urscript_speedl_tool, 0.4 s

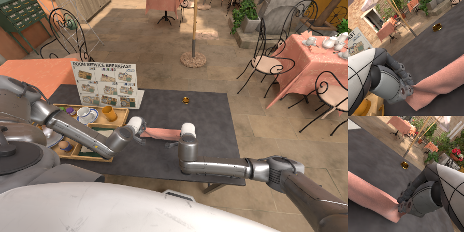R 59 662 345, 3 98 20, 14 -21 97, 0, tips 17 41 136, 26 55 136, 9 54 137, -11 46 60. L -177 662 379, 3 98 21, -14 21 -97, 0, tips 18 -44 133, 25 -57 135, 7 -54 133, -11 -46 61. Base. Head 14 54. Camera 1574, 0 81 58, 100 0 0

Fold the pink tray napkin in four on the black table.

speedl(in_tool([0.001, -0.074, 0.042, -0.17, -0.01, 0.00]), a=5) # right
rq_move(255) # right
set_thumb([0.000, 0.000, 0.000]) # right
set_index([0.000, 0.000, 0.000]) # right
set_middle([0.000, 0.000, 0.000]) # right
set_ring([0.000, 0.000, 0.000]) # right
speedl(in_tool([-0.001, 0.076, 0.043, 0.17, 0.01, 0.00]), a=5) # left
rq_move(255) # left
set_thumb([0.000, 0.000, 0.000]) # left
set_index([0.000, 0.000, 0.000]) # left
set_middle([0.000, 0.000, 0.000]) # left
set_ring([0.000, 0.000, 0.000]) # left
set_base([0.000, 0.000, 0.000])
set_head([0.00, 0.00])
